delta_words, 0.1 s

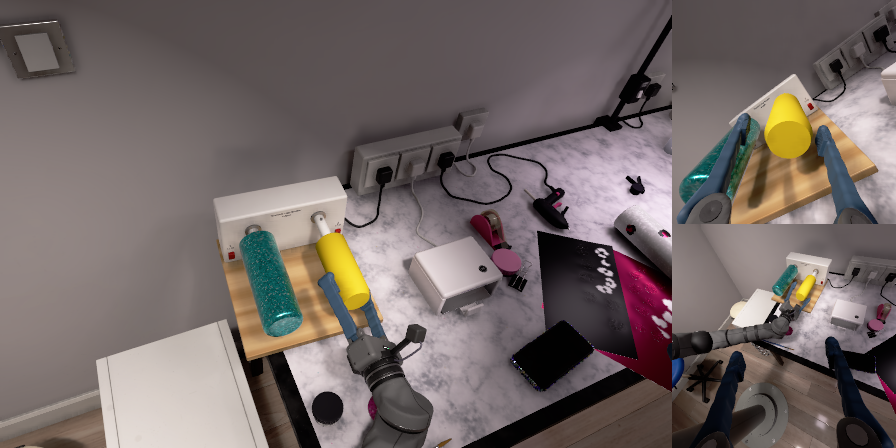R 372 447 186, -59 69 41, 56 0 83, 124. L 81 746 517, -34 0 94, 66 71 24, 102. Camera 849, 6 74 67, 100 -8 0

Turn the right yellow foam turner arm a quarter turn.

R right 0 tipaway 0 L left 2 away 4 tipaway 0
